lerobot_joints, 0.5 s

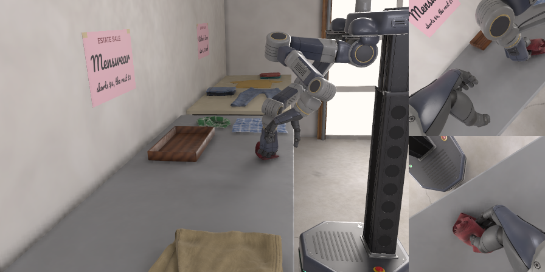R joints -50 60 -26 21 7 -94 -47, 418 124 812, 25 -81 -53, -15 50 -85, 12, tips 16 36 123, 21 63 125, 4 62 125, -12 60 122, -27 60 109. L joints 4 95 114 111 -58 -98 -140, 363 396 932, 8 -3 -100, -93 36 -8, 76, tips 15 -1 124, 21 -93 126, 4 -92 125, -13 -92 122, -27 -91 109. Torso joints 599. Base. Camera 422 1674 1357, 17 -94 -30, -99 -16 -5
{"right_j1.pos": -49.8, "right_j2.pos": 60.4, "right_j3.pos": -26.2, "right_j4.pos": 20.9, "right_j5.pos": 7.4, "right_j6.pos": -93.8, "right_j7.pos": -46.9, "right_grip.pos": 12, "right_thumb_x.pos": 15.7, "right_thumb_y.pos": 35.8, "right_thumb_z.pos": 123.3, "right_index_x.pos": 21.0, "right_index_y.pos": 63.0, "right_index_z.pos": 124.9, "right_middle_x.pos": 3.9, "right_middle_y.pos": 62.4, "right_middle_z.pos": 124.8, "right_ring_x.pos": -12.3, "right_ring_y.pos": 59.5, "right_ring_z.pos": 121.5, "right_little_x.pos": -27.2, "right_little_y.pos": 60.4, "right_little_z.pos": 109.1, "left_j1.pos": 4.5, "left_j2.pos": 94.7, "left_j3.pos": 114.2, "left_j4.pos": 110.8, "left_j5.pos": -57.7, "left_j6.pos": -97.6, "left_j7.pos": -140.4, "left_grip.pos": 79, "left_thumb_x.pos": 15.4, "left_thumb_y.pos": -1.3, "left_thumb_z.pos": 124.0, "left_index_x.pos": 20.8, "left_index_y.pos": -92.6, "left_index_z.pos": 125.6, "left_middle_x.pos": 4.0, "left_middle_y.pos": -92.4, "left_middle_z.pos": 125.3, "left_ring_x.pos": -12.9, "left_ring_y.pos": -92.4, "left_ring_z.pos": 121.6, "left_little_x.pos": -26.9, "left_little_y.pos": -90.9, "left_little_z.pos": 108.5, "t1.pos": 599.0, "forward.pos": 0.0, "left.pos": 0.0, "turn_left.pos": 0.0}

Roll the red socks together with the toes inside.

{"right_j1.pos": -43.7, "right_j2.pos": 53.1, "right_j3.pos": -22.1, "right_j4.pos": 37.8, "right_j5.pos": 11.7, "right_j6.pos": -93.8, "right_j7.pos": -50.0, "right_grip.pos": 30, "right_thumb_x.pos": 14.5, "right_thumb_y.pos": 23.7, "right_thumb_z.pos": 123.8, "right_index_x.pos": 21.1, "right_index_y.pos": 68.8, "right_index_z.pos": 125.3, "right_middle_x.pos": 3.9, "right_middle_y.pos": 68.6, "right_middle_z.pos": 125.0, "right_ring_x.pos": -12.3, "right_ring_y.pos": 68.4, "right_ring_z.pos": 121.6, "right_little_x.pos": -27.2, "right_little_y.pos": 70.7, "right_little_z.pos": 109.1, "left_j1.pos": 4.5, "left_j2.pos": 94.7, "left_j3.pos": 114.2, "left_j4.pos": 110.8, "left_j5.pos": -57.7, "left_j6.pos": -97.6, "left_j7.pos": -140.4, "left_grip.pos": 79, "left_thumb_x.pos": 15.3, "left_thumb_y.pos": -1.2, "left_thumb_z.pos": 124.0, "left_index_x.pos": 20.8, "left_index_y.pos": -92.5, "left_index_z.pos": 125.6, "left_middle_x.pos": 3.6, "left_middle_y.pos": -92.7, "left_middle_z.pos": 125.5, "left_ring_x.pos": -12.9, "left_ring_y.pos": -92.6, "left_ring_z.pos": 121.6, "left_little_x.pos": -27.6, "left_little_y.pos": -93.7, "left_little_z.pos": 107.2, "t1.pos": 599.0, "forward.pos": 0.0, "left.pos": 0.0, "turn_left.pos": 0.0}
